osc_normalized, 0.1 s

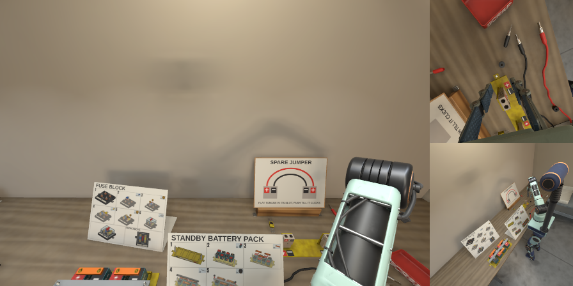R 400 -490 149, 0 1 -100, -98 19 1, 49. Base. Camera 11 135 798, 90 0 -44, 0 -100 0

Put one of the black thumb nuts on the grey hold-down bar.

[-0.014, -0.050, -0.097, 0.000, 0.000, 0.000, 0.30, 0.000, 0.000, 0.000]
